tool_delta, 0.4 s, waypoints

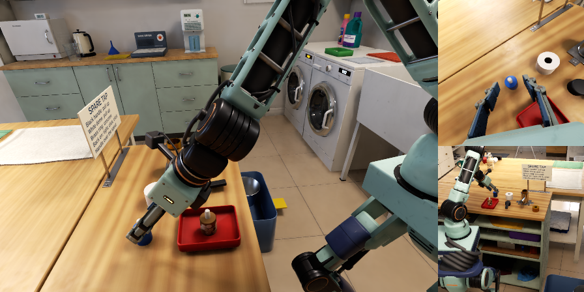R -162 360 336, -60 78 18, 29 0 96, 63. Base. Camera 1206, -2 50 86, 100 4 0

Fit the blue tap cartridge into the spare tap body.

R500500523500500500500 B500500500
